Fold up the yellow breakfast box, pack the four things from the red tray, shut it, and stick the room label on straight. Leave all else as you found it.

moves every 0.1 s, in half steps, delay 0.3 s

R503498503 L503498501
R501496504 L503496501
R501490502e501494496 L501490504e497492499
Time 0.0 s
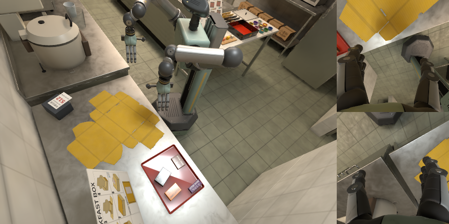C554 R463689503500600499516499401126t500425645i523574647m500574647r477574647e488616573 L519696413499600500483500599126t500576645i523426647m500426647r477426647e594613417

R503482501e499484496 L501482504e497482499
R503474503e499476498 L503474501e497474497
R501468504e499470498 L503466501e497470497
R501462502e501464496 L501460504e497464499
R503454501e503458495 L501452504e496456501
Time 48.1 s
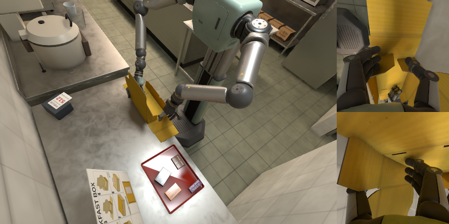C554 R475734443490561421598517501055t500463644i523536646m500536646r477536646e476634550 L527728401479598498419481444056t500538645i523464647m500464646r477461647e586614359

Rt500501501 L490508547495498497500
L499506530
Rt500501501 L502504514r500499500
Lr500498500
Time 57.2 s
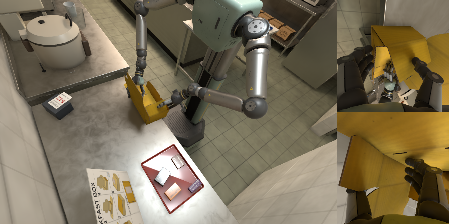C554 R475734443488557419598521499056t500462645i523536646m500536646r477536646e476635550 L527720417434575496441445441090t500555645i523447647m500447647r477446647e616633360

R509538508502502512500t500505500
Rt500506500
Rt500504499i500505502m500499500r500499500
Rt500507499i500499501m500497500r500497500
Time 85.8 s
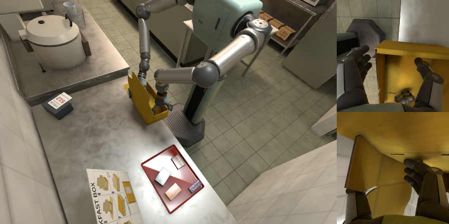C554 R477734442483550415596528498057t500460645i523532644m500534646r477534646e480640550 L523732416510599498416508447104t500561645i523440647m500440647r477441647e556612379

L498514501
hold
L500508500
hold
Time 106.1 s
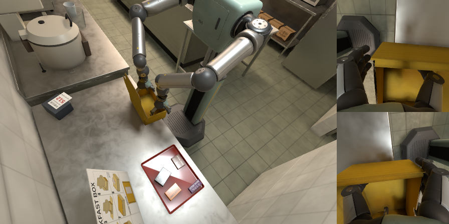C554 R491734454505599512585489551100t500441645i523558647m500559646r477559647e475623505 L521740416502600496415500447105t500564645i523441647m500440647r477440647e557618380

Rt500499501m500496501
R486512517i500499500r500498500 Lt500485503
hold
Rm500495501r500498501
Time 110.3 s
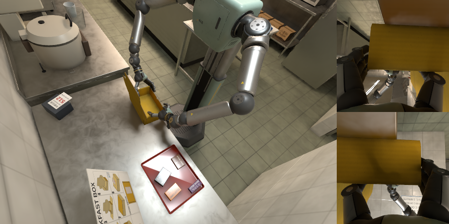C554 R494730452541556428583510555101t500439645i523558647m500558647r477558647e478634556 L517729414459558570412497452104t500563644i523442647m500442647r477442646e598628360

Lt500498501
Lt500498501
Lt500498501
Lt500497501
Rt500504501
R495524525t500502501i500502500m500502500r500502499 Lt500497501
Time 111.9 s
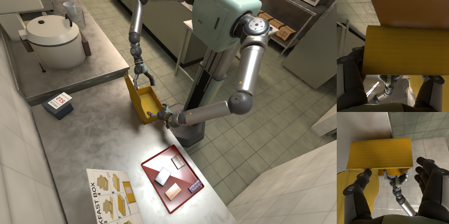C554 R490718460529572437589504545104t500439646i523561647m500561647r477561647e475621566 L516731414458560569413496451101t500560645i523442647m500442647r477442646e598628360

R429474495521550493500
R430478463508542485500 Lt500495501
R454484445501532483500
R481490439498524486500 Lt500495502
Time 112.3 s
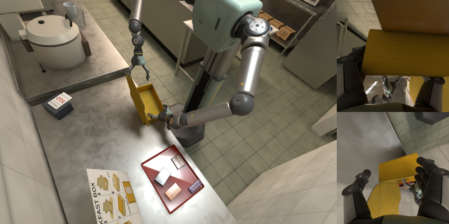C554 R480709467507588452599501515105t500438645i523561647m500561647r477561647e473613568 L517731412457559568414497449102t500562645i523442647m500442647r477442646e599629360

R518498450500516494500 Lt500495502
R550506472506510500500e492508461
R569508487511508507500e491504459 Lt500494502
R576510495516506512500
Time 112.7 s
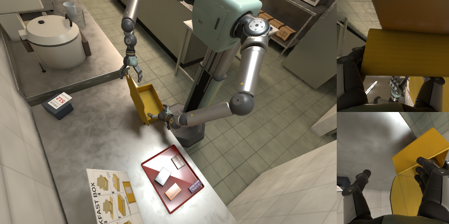C554 R467705457503590456598489484106t500438645i523561647m500561647r477561647e470613558 L516731412457559568414497448101t500561644i523442647m500442647r477442646e599629360

R574510483519504515500
R566510465520504517500 Lt500494501
R550510445519506515500
R535510437519506513500 Lt500494501
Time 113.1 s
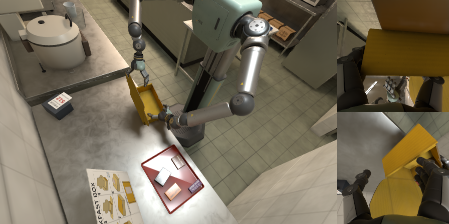C554 R480707454497593463597494476106t500438645i523561647m500561647r477561647e468615549 L516731412457559568414497448101t500561645i523442647m500442647r477442646e599629360

R519508448514504510500
R506504467509502508500
R500502487506502505500 Lt500495502
R499500498
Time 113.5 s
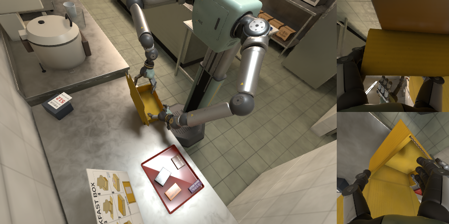C554 R491709443485596477596509473106t500438645i523561647m500561647r477561647e469618521 L516731412457559568414497448100t500559645i523442647m500442647r477442646e599629360

Lt500496502
hold
hold
hold
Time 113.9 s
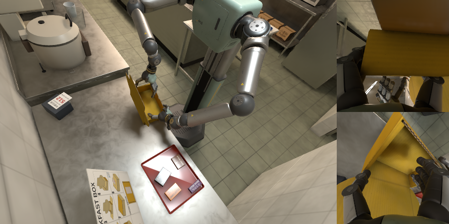C554 R492709439481596482595513472106t500437645i523561647m500561647r477561647e471619512 L516731412457559568414497448100t500559645i523442647m500442647r477442646e599629360

hold
R499500503 Lt500494501
hold
hold
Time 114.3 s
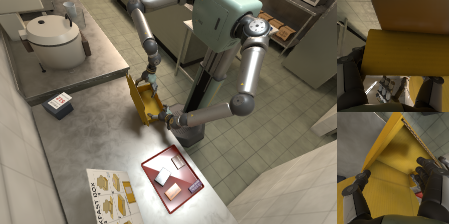C554 R492709439481596482595513472106t500437645i523561647m500561647r477561647e471618512 L516731412457559568414497448101t500560645i523442647m500442647r477442646e599629360

hold
L509520510t500497501i500498500m500498500r500498500
L508520512t500498502
L507518515
L507516515t500498502
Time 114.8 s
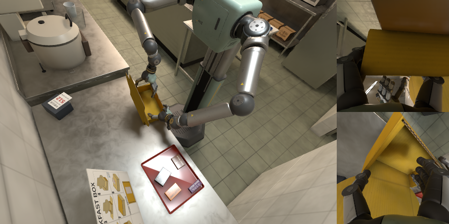C554 R492709439481596482595513472106t500437645i523561647m500561647r477561647e471618512 L516731412457559568414497448099t500559645i523442647m500442647r477442646e599629360

L505512517
R499500503 L505508517t500496501
R496496514497496497500 L506500513510500491500t500496501
R494490529494490494500 L508492506505500490500
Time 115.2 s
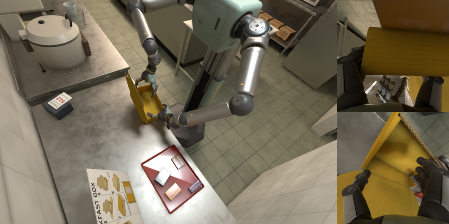C554 R492709439481596482595513472106t500437645i523561647m500561647r477561647e471618512 L516730413457559568414497448104t500562645i523440647m500440647r477441647e599629360

R489482552489482491500 L508482498496502487500
R482478571484478488500e481480634 L508478491484504482500t500498500
R473486580484476490500 L505490496465504475500t500501499
R464496580486474494500 L504508505450504467500t500503499
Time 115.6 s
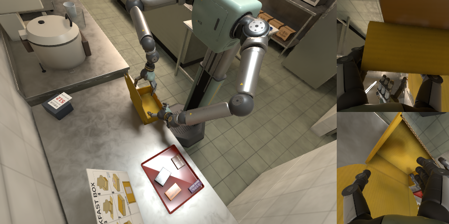C554 R491708442485596478597509477106t500437645i523561647m500561647r477561647e470618518 L516729414460561569414502449102t500560646i523440647m500440647r477441647e598628360

R459504578487476498500 L501516510439506458500e387454527
R459508571489478499500 L501520510434508451500e352460557
R471510553492484500500 L501518510436508451500e344472584
R479506532494490502500 L503516510442506455500
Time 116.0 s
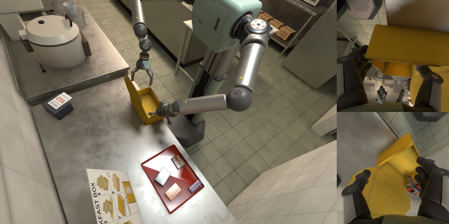C554 R484706459496594466600502494106t500437645i523561647m500561647r477561647e468614548 L518729413477584549413505450102t500560645i523440647m500440647r477441647e591619358

R492502515 L504516507456506468500
L506520506473504479500
L508526504
L507528502495500497500
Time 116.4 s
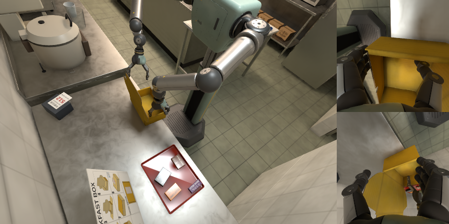C554 R478707469499592460600503505106t500437645i523561647m500561647r477561647e472612566 L518733414510599508414513451103t500561645i523440647m500440647r477441647e561613374

L504520499
L504518501
L504518501
Lt500502500
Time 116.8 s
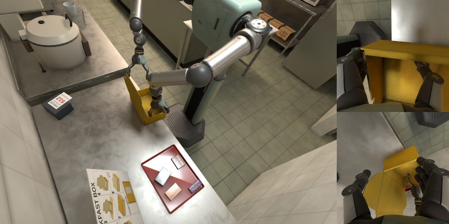C554 R479707469499592460600503505106t500437645i523561647m500561647r477561647e472612566 L519738415516599499414513450103t500561645i523440647m500440647r477441647e552616384

hold
hold
Lt500503500
hold
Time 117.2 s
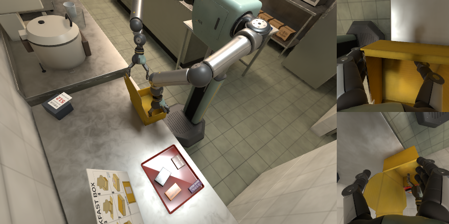C554 R478707469499592460600503505106t500437645i523561647m500561647r477561647e472612566 L519738415513599498414510450102t500560645i523440647m500440647r477441647e553617384

Lt500504500
R503498497
hold
Lt500505500
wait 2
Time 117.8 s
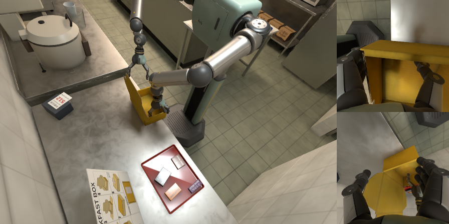C554 R479707469499592460600503505106t500437645i523561647m500561647r477561647e472612566 L519738415513599497414510450102t500560645i523440647m500440647r477441647e553617384

L504518501
L504522501t500505500
L504524501t500506500
R499500498 L506526500
hold
L504526501t500507500
L504526499
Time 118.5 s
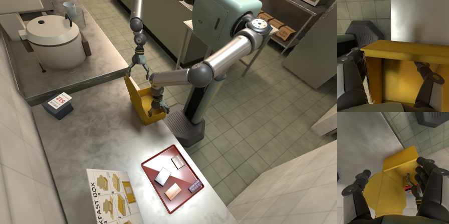C554 R479707469499592460600503505106t500437645i523561647m500561647r477561647e472612566 L519738415512599497414509449102t500560645i523440647m500440647r477441647e553617384

hold
hold
R488498489499504496500 Lt500508500
R476494476498510492500 L504528501
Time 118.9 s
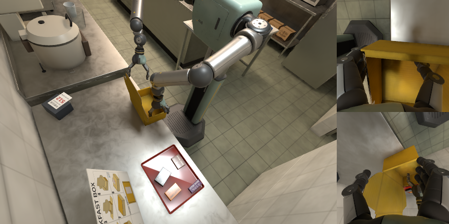C554 R479707469499592460600503505106t500437645i523561647m500561647r477561647e472612566 L519739415511599496414507449102t500560645i523440647m500440647r477441647e553617383

R458488459496516487500
R447486445495522483500
R459488437495524483500 Lt500508500
R487492439498520488500e488502454
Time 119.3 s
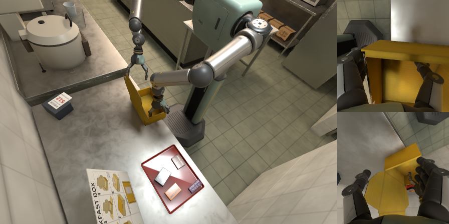C554 R476706467500591459600500501106t500437645i523561647m500561647r477561647e471612564 L519739415510599496414507449103t500560645i523440647m500440647r477441647e553617383

R521498454501514496500 L504528499
R550506472504510501500 Lt500509499
R570510489511508507500
R576510495516506512500 L504528499
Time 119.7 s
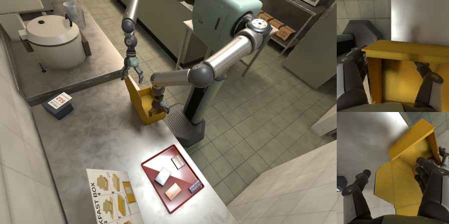C554 R469704455504590456598488485106t500437645i523561647m500561647r477561647e469613555 L519739415510599496414507449103t500561646i523440647m500440647r477441647e553617383

R578510480519504515500 Lt500510498
R569510460520504517500
R553510442520504517500t500503501e507504355
R536510434519504515500
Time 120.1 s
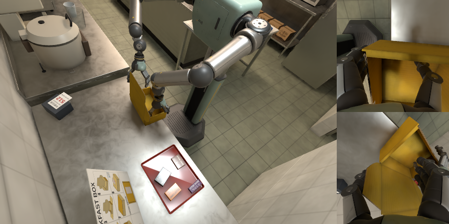C554 R480705452499592461597492479107t500436645i523561647m500561647r477561647e468616547 L519739415510599496414506449103t500561646i523440647m500440647r477441647e553617383

R520508443516504510500t500504501
R508504464511502507500t500505501
R501502483
hold
